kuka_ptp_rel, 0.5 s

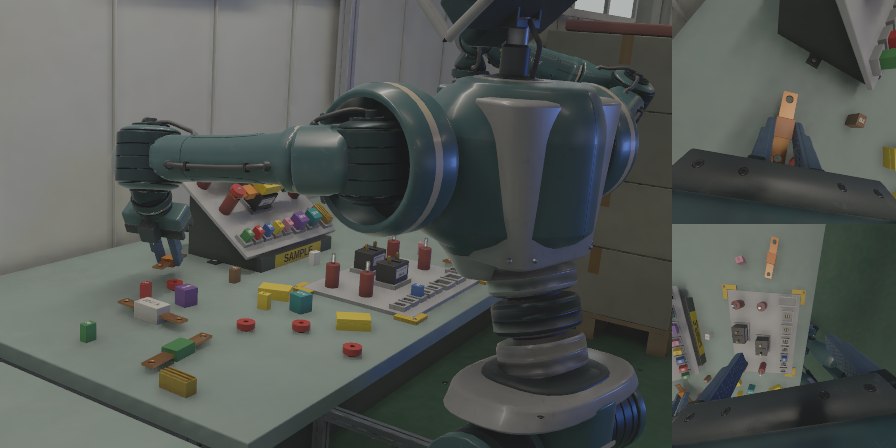R joints 120 73 -95 120 -70 106 -72, 348 -315 261, 0 0 -100, -85 -53 0, 110. L joints 83 28 -99 60 -73 51 -34, 644 134 43, 27 -42 -87, -85 -53 0, 24. Torso joints 372. Base. Camera -612 906 480, 71 -67 -24, -67 -74 7

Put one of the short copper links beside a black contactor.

R: PTP_REL {A1 0.41, A2 -0.30, A3 0.28, A4 -0.46, A5 0.47, A6 0.54, A7 0.01}
L: PTP_REL {A1 8.75, A2 4.87, A3 -7.00, A4 27.05, A5 -7.70, A6 -4.32, A7 19.40}
L: GRIP(0.3)
SET_torso({t1 -4.4})
